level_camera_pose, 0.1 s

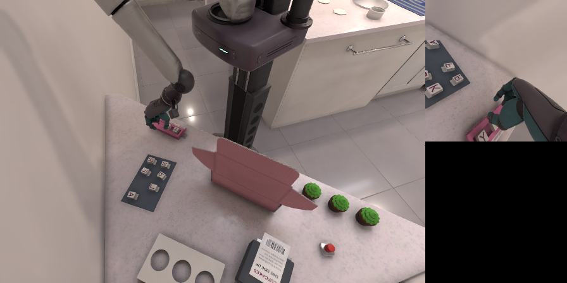R -205 616 491, 0 100 1, -100 0 -6, 15, tips 15 26 124, 15 68 125, 6 43 74, -10 40 66, -21 39 59. Base. Camera 693, 1 82 57, 100 -1 0
R449654373500600501400500494015t500500500i500500500m500500500r500500500l500500500 B500500500

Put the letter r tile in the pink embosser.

R447652368500600501403500474015
